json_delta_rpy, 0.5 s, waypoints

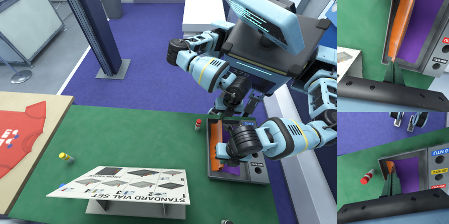R 449 -11 116, 3 -6 -100, -49 87 -6, 2. L 637 85 118, 5 -5 -100, -48 87 -7, 2. Base. Camera 899 33 760, -43 -36 -83, -59 81 -4

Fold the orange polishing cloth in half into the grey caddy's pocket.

{"right": {"position": {"x": -25.4, "y": 43.7, "z": -46.1}, "rotation": {"roll": -7.3, "pitch": -4.3, "yaw": 0.3}, "grip": 0.01}, "left": {"position": {"x": -23.8, "y": 44.8, "z": -44.5}, "rotation": {"roll": -7.6, "pitch": -4.1, "yaw": 0.2}, "grip": 0.00}, "base": {"forward": 0.3, "left": -0.2, "turn_left": 0.0}}
